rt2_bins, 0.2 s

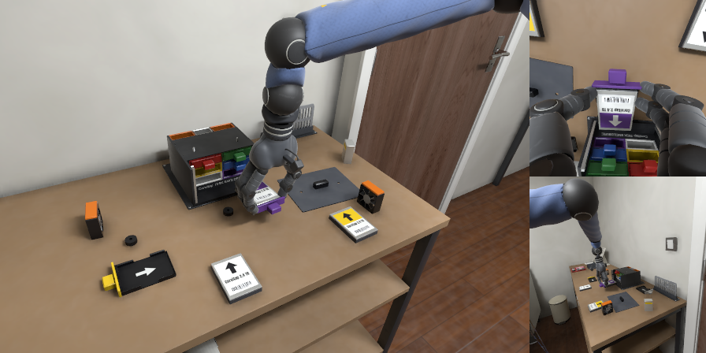R 749 -91 872, 9 3 -100, -4 100 2, 66, tips 0 -45 176, 15 45 178, -15 41 177. Base. Camera 187 274 1388, 70 -44 -56, -51 -86 4

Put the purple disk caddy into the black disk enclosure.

0 134 126 123 129 127 120 169 128 128 128 128 128 128 128 128 128 128 128 128
